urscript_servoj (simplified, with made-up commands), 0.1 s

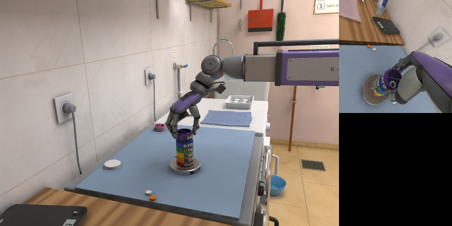R joints -14 89 69 26 -61 -46, 635 238 991, -1 1 -100, 60 80 0, 49, tips 15 14 122, 24 79 123, 7 79 123, -8 28 64, -17 30 56. Torso joints 699. Base. Camera 162 930 1307, 58 -76 -28, -80 -60 -4
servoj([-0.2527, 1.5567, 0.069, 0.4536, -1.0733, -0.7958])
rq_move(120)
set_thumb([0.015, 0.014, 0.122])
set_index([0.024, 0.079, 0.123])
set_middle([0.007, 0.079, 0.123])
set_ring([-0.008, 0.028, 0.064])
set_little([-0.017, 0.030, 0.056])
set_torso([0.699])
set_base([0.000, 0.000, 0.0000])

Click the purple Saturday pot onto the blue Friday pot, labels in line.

servoj([-0.2516, 1.5453, 0.067, 0.4542, -1.0581, -0.8054])
rq_move(159)
set_thumb([0.016, 0.036, 0.117])
set_index([0.023, 0.066, 0.122])
set_middle([0.006, 0.067, 0.120])
set_ring([-0.008, 0.028, 0.063])
set_little([-0.017, 0.030, 0.057])
